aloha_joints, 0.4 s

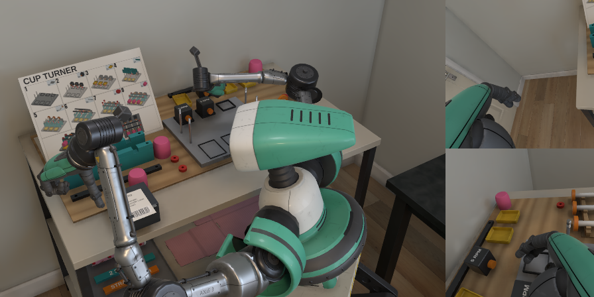R joints 150 70 -123 106 -126 111 -12, 553 -503 136, 61 -39 -69, -62 -78 -11, 72, tips 15 3 124, 24 90 126, 7 90 126, -10 40 66, -21 40 59. L joints 147 62 -66 88 90 -116 26, 458 347 368, 0 0 -100, -100 0 0, 96, tips 15 12 123, 24 -105 124, 6 -106 125, -10 -40 66, -21 -39 59. Torso joints 113. Base. Camera -115 932 1064, 31 -73 -61, -92 -38 -1
[2.564, 1.079, -1.150, 1.534, 1.568, -2.017, 0.458, 1.00, 0.015, 0.012, 0.123, 0.024, -0.105, 0.124, 0.006, -0.106, 0.125, -0.010, -0.040, 0.066, -0.021, -0.039, 0.059, 2.624, 1.229, -2.138, 1.847, -2.198, 1.938, -0.218, 0.75, 0.015, 0.003, 0.124, 0.024, 0.090, 0.126, 0.007, 0.090, 0.126, -0.010, 0.040, 0.066, -0.021, 0.040, 0.059, 0.113, 0.000, 0.000, 0.000]

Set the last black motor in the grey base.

[2.564, 1.080, -1.150, 1.533, 1.568, -2.017, 0.457, 1.00, 0.015, 0.012, 0.123, 0.024, -0.105, 0.124, 0.006, -0.106, 0.125, -0.010, -0.040, 0.066, -0.022, -0.039, 0.059, 2.598, 1.376, -1.989, 1.792, -2.080, 1.715, 0.204, 0.75, 0.015, 0.003, 0.124, 0.024, 0.090, 0.126, 0.007, 0.090, 0.126, -0.010, 0.040, 0.066, -0.021, 0.040, 0.059, 0.113, 0.000, 0.000, 0.000]
